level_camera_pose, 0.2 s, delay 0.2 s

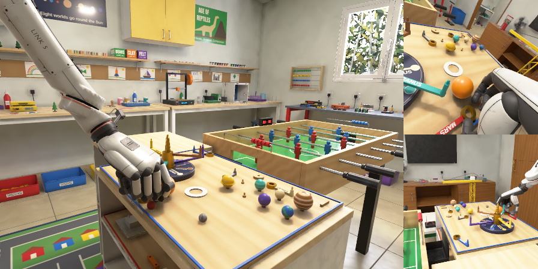R -141 309 593, 4 99 12, 94 0 -33, 23, tips 24 36 154, 24 97 156, 9 62 105, -14 57 93, -31 55 84. Base. Camera 1101, 1 21 98, 100 -2 0
R465577398504599512594500467023t500500500i500500500m500500500r500500500l500500500 B500500500

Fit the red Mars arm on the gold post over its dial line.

R465578398504599512594500467024t499499501i501500500m500500499l500500499
